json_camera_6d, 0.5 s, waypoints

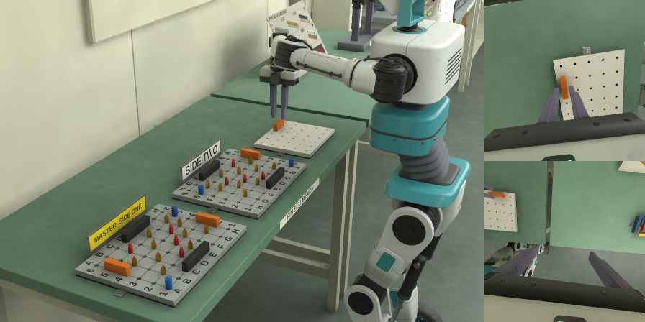R 443 -471 2371, 0 91 42, 50 -37 79, 128. L 130 -164 2249, 1 91 42, 89 18 -41, 26. Base. Camera 856, -1 -91 -42
{"right": {"position": [0.443, -0.471, 2.371], "rotation": [-0.868, -0.207, 0.452, 0.497, -0.369, 0.785], "gripper": 0.128}, "left": {"position": [0.130, -0.164, 2.249], "rotation": [0.448, -0.379, 0.810, 0.894, 0.178, -0.411], "gripper": 0.026}, "base": [0.000, 0.000, 0.000]}

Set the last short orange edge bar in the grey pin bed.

{"right": {"position": [0.443, -0.471, 2.371], "rotation": [-0.868, -0.207, 0.452, 0.497, -0.369, 0.785], "gripper": 0.128}, "left": {"position": [0.130, -0.133, 2.264], "rotation": [0.445, -0.383, 0.810, 0.896, 0.179, -0.407], "gripper": 0.026}, "base": [0.000, 0.000, 0.000]}
